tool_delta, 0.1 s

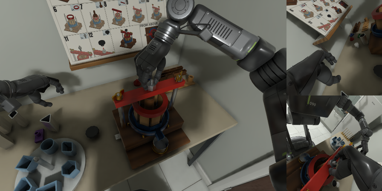R 30 310 330, 0 100 0, -75 0 -66, 13, tips 15 26 124, 15 66 125, 7 43 71, -10 40 63, -21 39 56. L -331 395 343, 10 97 24, -36 26 -90, 44, tips 15 -17 125, 23 -77 126, 6 -76 125, -10 -41 66, -21 -39 60. Base. Head -13 43. Camera 576, 1 74 67, 100 -2 0

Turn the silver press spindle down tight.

R501499500500500520487t501514496i502486496m500500498r500500498l500501499 L500500500500500500499t500500500i500500500m500500500r500500500l500500500 B500500500
